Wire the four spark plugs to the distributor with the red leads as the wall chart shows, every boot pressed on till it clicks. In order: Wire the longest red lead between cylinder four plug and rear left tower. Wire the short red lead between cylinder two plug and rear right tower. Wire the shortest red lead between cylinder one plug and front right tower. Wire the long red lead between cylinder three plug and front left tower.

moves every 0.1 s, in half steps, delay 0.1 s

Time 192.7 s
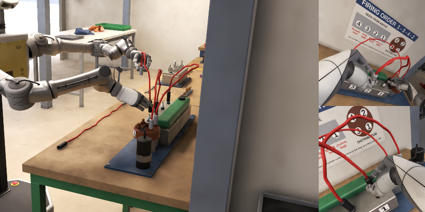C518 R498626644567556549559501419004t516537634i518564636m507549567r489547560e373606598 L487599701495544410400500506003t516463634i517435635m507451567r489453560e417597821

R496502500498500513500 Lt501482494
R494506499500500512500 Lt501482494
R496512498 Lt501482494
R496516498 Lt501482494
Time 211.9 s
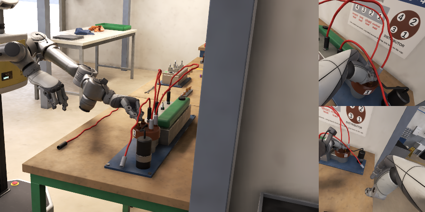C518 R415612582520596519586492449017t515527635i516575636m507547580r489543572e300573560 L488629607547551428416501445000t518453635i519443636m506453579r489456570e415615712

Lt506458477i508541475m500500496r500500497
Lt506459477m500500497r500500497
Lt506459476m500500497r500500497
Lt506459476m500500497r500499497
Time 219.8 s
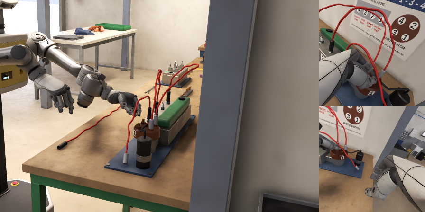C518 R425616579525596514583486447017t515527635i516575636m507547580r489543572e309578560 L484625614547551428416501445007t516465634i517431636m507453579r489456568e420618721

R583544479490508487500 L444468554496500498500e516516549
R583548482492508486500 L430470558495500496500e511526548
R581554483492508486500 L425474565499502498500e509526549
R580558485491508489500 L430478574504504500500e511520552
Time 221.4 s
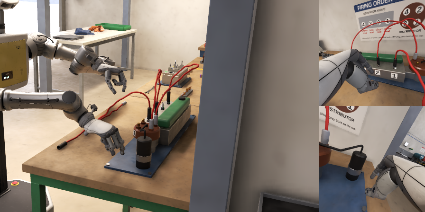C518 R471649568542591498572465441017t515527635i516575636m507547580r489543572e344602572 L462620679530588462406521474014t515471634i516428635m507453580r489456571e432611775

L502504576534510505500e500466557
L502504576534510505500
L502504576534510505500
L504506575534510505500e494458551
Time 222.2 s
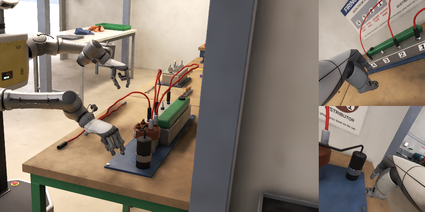C518 R471649568542591498572465441017t515527635i516575636m507547580r489543572e344602572 L464624712522597505403522500014t515471634i516428635m507453580r489456571e430594799

L500500519508502502500e498492508
hold
hold
hold
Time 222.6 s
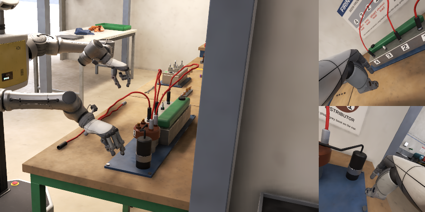C518 R471649568542590498572465441017t515527635i516575636m507547580r489543572e344603572 L464624715521597510402521502014t515471634i516428635m507453580r489456571e429593800

hold
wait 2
R498498501 L497498499
hold
hold
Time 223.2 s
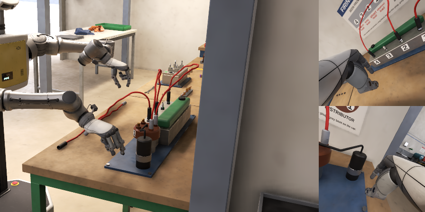C518 R471649568542591498572465441017t515527635i516575636m507547580r489543572e344603572 L464624715521597510402521502014t515471634i516428635m507453580r489456571e429593800

R491486501t500502500i500499500
R485470502t500504499i500497499
R472450503t501508498i501493498m500500499r500501498
R456440509t500502500i500499500m500501500r500501500
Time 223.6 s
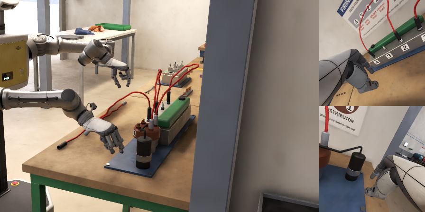C518 R469645568543590498572465440013t515530634i517573635m507547580r489543571e341600570 L464624715521597510402521502014t515471634i516428635m507453580r489456571e429593800

R433446518t500504499i500496499m500500499r500500499
R416458531504500502500t500508498i501492498m500500497r500500497
R410472544513502506500t499497501i499501501m500500501r500500501
R415482553521502511500t498492502i499507502r500500502
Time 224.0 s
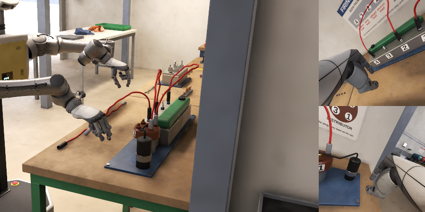C518 R454635573542591499572466439003t516537633i517566633m507547577r489544569e328593564 L464624715521597510402521502014t515471634i516428635m507453580r489456571e429593800

R437492553527502514500t498491501
R457500555533504515500
R470504554536504516500
R474506554537504517500t500499500
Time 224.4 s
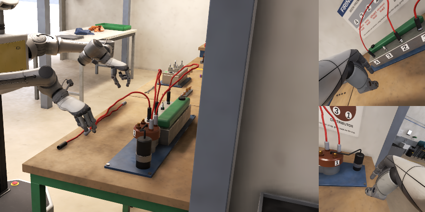C518 R441634586535592517572485432017t515528634i516574636m507547580r489544571e323592562 L464624715521597510402521502014t515471634i516428635m507453580r489456571e429593800

R475510555537504517500
R476516560536502516500
R476522564535502514500
R476526571536504516500
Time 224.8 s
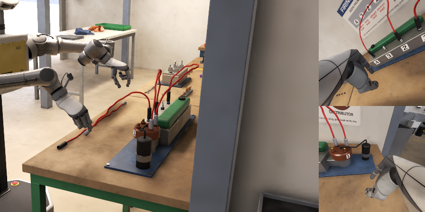C518 R436637598525588540570512430017t515527634i516574636m507547580r489544571e324595563 L464624715521597510402521502014t515471634i516428635m507453580r489456571e429593800

R476532576536504516500
R477538578536504516500
R478544582533504515500
R477546585532504513500
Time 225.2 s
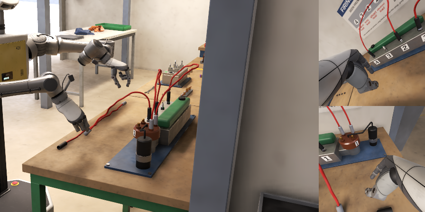C518 R431644616518577561565538434017t515527634i516574636m507547580r489544571e327602564 L464624715521597510402521502014t515471634i516428635m507453580r489456571e429593800

R479548584531502512500
R483544574526502512500
R487532555520502509500
R491520534512502504500
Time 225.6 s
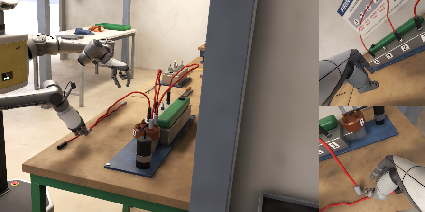C518 R427654633513564575559556442017t515527634i516574636m507547580r489544571e329612567 L464624715521597510402521502014t515471634i516428635m507453580r489456571e429593800

R495506515506500501500
R497500507
R498498501
hold
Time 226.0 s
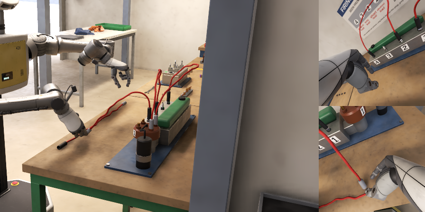C518 R426655636512562578558559444017t515527634i516574636m507547580r489544571e329613568 L464624715521597510402521502014t515471634i516428635m507453580r489456571e429593800

hold
hold
R501504506501502502500
R507510512502504503500
R512514519501504506500
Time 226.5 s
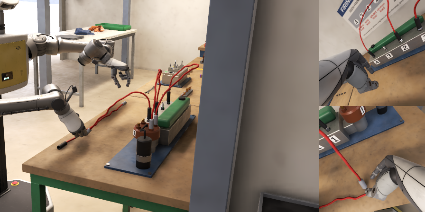C518 R427657637512561578557560444017t515527634i516574636m507547580r489544571e331614568 L464624715521597510402521502014t515471634i516428635m507453580r489456571e429593800

R515516524503504508500
R516514526
R514510522501502502500
R511504517
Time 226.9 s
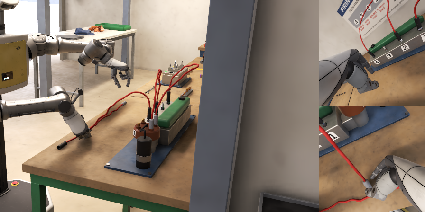C518 R431660642512560579553563444017t515527634i516574636m507547580r489544571e336616571 L464624715521597510402521502014t515471634i516428635m507453580r489456571e429593800

R507502515
R504500510
hold
hold
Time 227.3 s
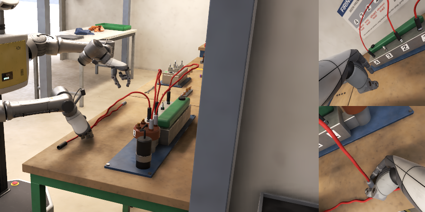C518 R432660644512560579553563444017t515527634i516574636m507547580r489544571e338617573 L464624715521597510402521502014t515471634i516428635m507453580r489456571e429593800

Rt500502500i500497500
Rt501505500i500494500
Ri500494500
Rt501504500i501494500
Rt501504500i501494500
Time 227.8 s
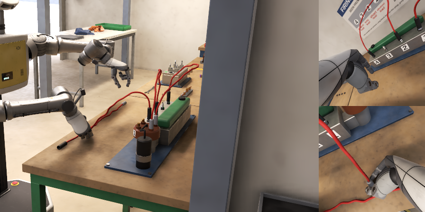C518 R432660644512560579553563444009t515532634i517567636m507547580r489544571e338617573 L464624715521597510402521502014t515471634i516428635m507453580r489456571e429593800

Ri501494500
Rt500504500i500494499
Rt501507498i501491497r500500499
Rt502523492i504478490m500500497r500500497
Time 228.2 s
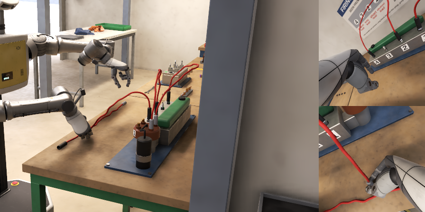C518 R432660644512560579553563444005t516533635i517563636m507547580r489544571e338617573 L464624715521597510402521502014t515471634i516428635m507453580r489456571e429593800

Rt504536483i507466481
Rt505538481i507464479m500500496r500500497
Rt505538481i506464479m500500497r500500497
Rt504537482m500500497r500500497
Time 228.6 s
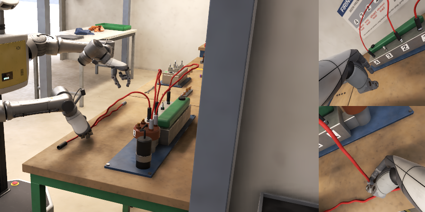C518 R432660644512560579553563444002t516536633i518562635m507547576r489544567e338617573 L464624715521597510402521502014t515471634i516428635m507453580r489456571e429593800

Rt504537482m500500497r500500497
Rt504537482m500500497r500501497
R498496501t504537482m500500497r500501497
R501488497498500497500t504537482m500500497r500501497
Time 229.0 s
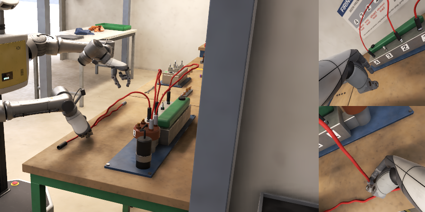C518 R432660644512560579553563444002t516536633i518562635m507547572r489545563e338617573 L464624715521597510402521502014t515471634i516428635m507453580r489456571e429593800

R504474491496500493500t504537482m500500497
R510452482495502489500t504537482m500501497r500501498
R516432473492502484500t504537482
R523420465492502479500t504537482r500501499
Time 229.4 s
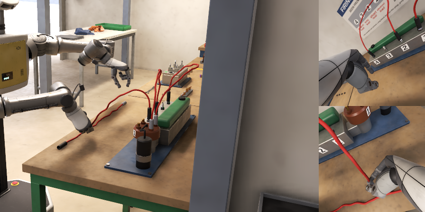C518 R435651640518562576557556441003t516536633i518562635m507548568r489546560e337612570 L464624715521597510402521502014t515471634i516428635m507453580r489456571e429593800

R528416457491502477500t504537482
R529418449490502476500t504537482
R532424442489504474500t504537482
R534430437489504474500t504537482
